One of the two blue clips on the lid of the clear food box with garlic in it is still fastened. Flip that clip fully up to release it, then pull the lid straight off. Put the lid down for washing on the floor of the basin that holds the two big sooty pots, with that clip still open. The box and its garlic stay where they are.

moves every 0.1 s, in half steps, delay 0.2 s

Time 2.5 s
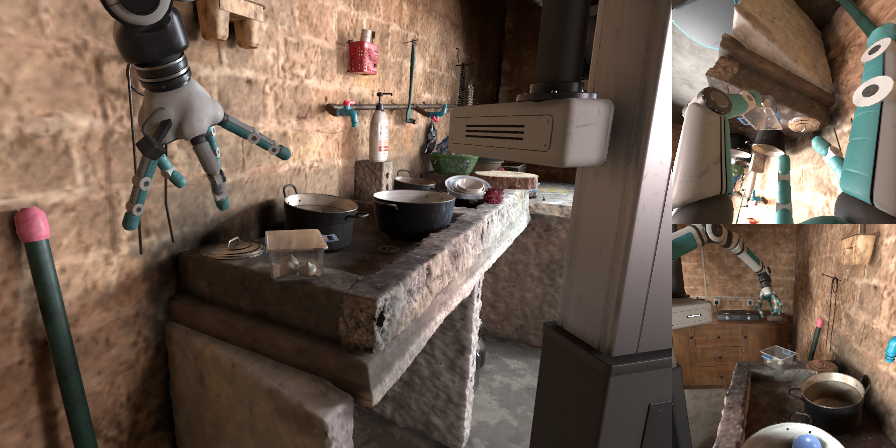C513 R455521402510586550446463575080t500446647i612463629m526536647r474536647l388463629e536423402

R513536593529540523500t500506500
R514538596528538525500t500502499m499499499r501499499
R513540593527536527500t500502500m500500499r500500499
R515546583526530524500t500502500
R516550572524524519500m501501500
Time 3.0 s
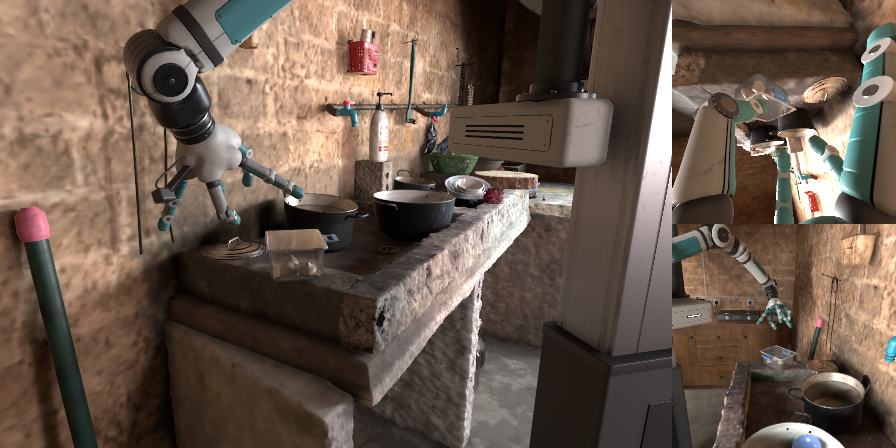C513 R458533430516572567491433574067t500456647i612463629m524533646r476533646l388463629e531430409

R518554555518516513500
R517554539514510509500
R515548525509506504500
R513540515506504501500
R507524508
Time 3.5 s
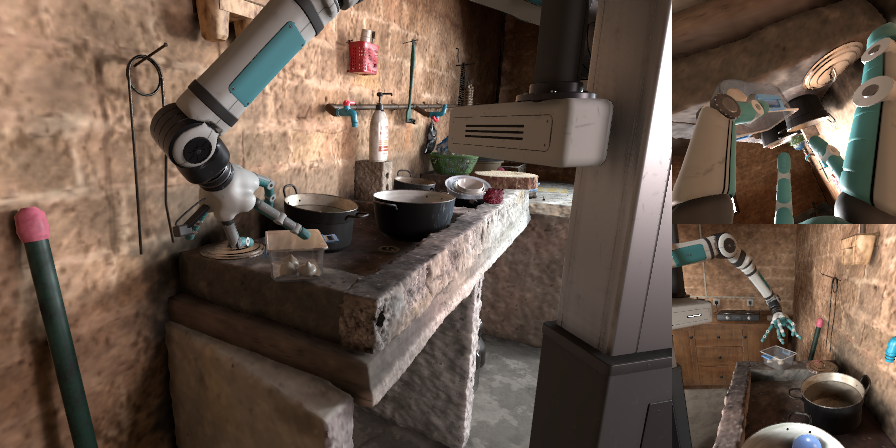C513 R462546444519563575508423563067t500458647i612463629m525534646r476533646l388463629e527438412

R505510503
hold
hold
hold
hold
